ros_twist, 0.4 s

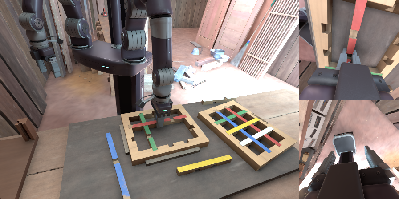R 325 -130 163, 0 0 -100, 0 -100 0, 94. L 266 441 48, 0 1 -100, 71 71 0, 17. Base. Camera 724 614 520, -73 -35 -58, -46 89 4

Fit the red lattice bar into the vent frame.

right_twist: {linear: {x: 0.000, y: 0.000, z: 0.000}, angular: {x: 0.00, y: 0.00, z: 0.00}}
right_gripper: {position: 0.094}
left_twist: {linear: {x: 0.000, y: 0.000, z: 0.000}, angular: {x: 0.00, y: 0.00, z: 0.00}}
left_gripper: {position: 0.034}
cmd_vel: {linear: {x: 0.000, y: 0.000}, angular: {z: 0.000}}
